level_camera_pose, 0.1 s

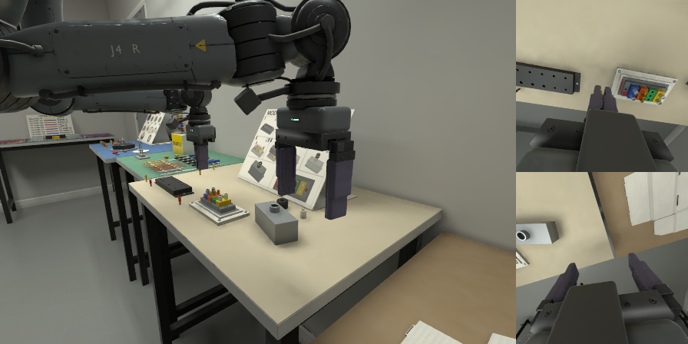R 69 126 346, 0 100 0, 50 0 -87, 94. L -175 173 775, 0 100 1, 61 1 -79, 6. Base. Camera 280, 0 25 97, 100 2 0
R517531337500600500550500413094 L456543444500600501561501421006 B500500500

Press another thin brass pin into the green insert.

L463543432500600500561500421000
